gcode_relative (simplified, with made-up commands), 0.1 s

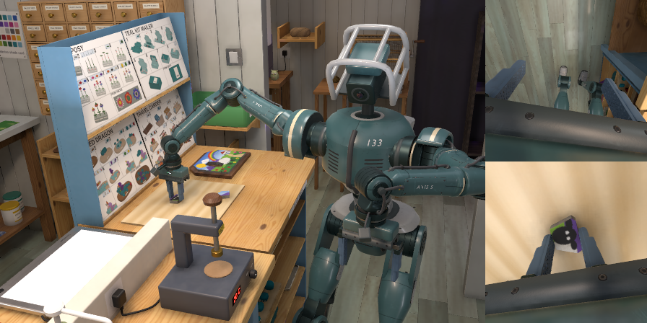R 224 -667 30, 0 0 -100, 10 -100 0, 35. L 537 215 211, 0 0 -100, 0 -100 0, 110. Base. Camera 1457 554 886, -74 -54 -39, -57 82 -5

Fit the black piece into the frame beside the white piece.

T1 G91 G1 X-0.2 Y0.0 Z6.1 A0.0 B0.0 C0.0 S32.5
